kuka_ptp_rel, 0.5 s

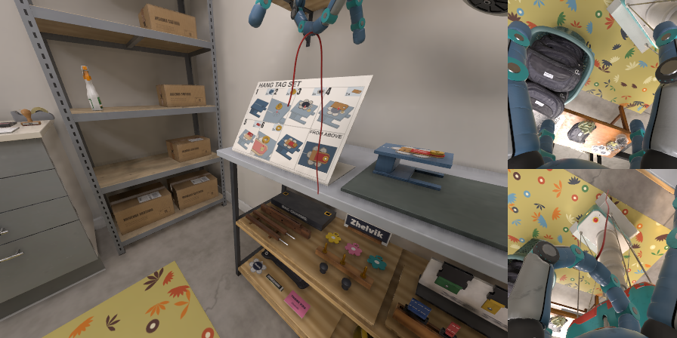R joints 84 62 -42 111 109 -115 -106, 391 -236 1116, 0 0 -100, -100 1 0, 0, tips 0 -5 111, 86 0 116, 0 5 111, -87 0 116. L joints 79 73 -35 122 -63 115 -15, 337 280 1121, -1 0 -100, 1 -100 0, 126, tips 0 73 123, 73 0 123, 0 -73 123, -73 0 123. Torso joints 411. Base. Head -25 23. Camera 163 -39 1043, 83 -39 -39, -42 -91 0

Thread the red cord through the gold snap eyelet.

R: PTP_REL {A1 -0.22, A2 0.08, A3 -0.04, A4 -0.35, A5 -0.25, A6 -0.02, A7 -0.55}
L: PTP_REL {A1 0.01, A2 -0.29, A3 -0.21, A4 -0.36, A5 -0.29, A6 0.09, A7 -0.17}
SET_base({forward 24.3, left 3.1, turn_left -7.23})
